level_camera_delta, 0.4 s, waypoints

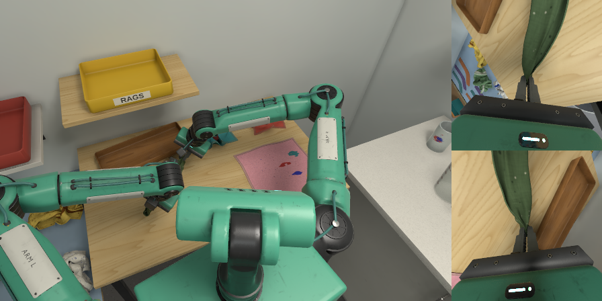R -149 817 708, -42 90 15, -85 -44 29, 5. L -234 815 502, -43 89 17, 82 46 -34, 4. Base. Camera 921, 0 74 67, 100 -1 0

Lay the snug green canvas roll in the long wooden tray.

R504494507505519509495 L464494529506521510496 B500500500
